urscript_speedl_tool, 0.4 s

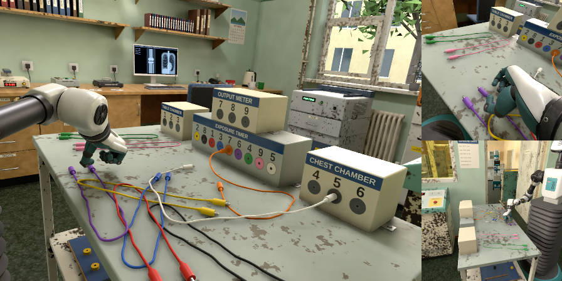R -272 284 700, -38 90 22, 49 0 87, 13, tips 18 27 106, 17 67 108, 7 44 74, -10 40 66, -21 39 59. Base. Camera 1109, 2 27 96, 100 -8 0

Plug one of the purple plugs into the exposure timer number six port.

speedl(in_tool([0.012, 0.000, 0.064, 0.00, 0.00, 0.00]), a=5)
rq_move(219)
set_thumb([0.000, 0.000, 0.000])
set_index([0.000, 0.000, 0.000])
set_middle([0.000, 0.000, 0.000])
set_ring([0.000, 0.000, 0.000])
set_little([0.000, 0.000, 0.000])
set_base([0.000, 0.000, 0.000])
